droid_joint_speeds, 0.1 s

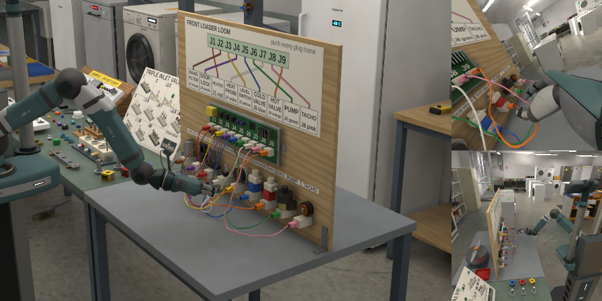R joints -44 49 101 -44 78, 554 522 151, 12 93 -34, 99 -13 0, 12, tips 15 28 125, 15 66 126, 6 43 74. Torso joints 668. Base. Camera 2140 -772 995, -72 61 -33, 65 76 -1

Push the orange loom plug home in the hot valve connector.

[-0.10, 0.31, -0.48, 0.10, -0.01, 0.88, 0.000, 0.000, 0.000, 0.000, 0.000, 0.000, 0.000, 0.000, 0.000, 0.000, 0.000, 0.000, 0.00]
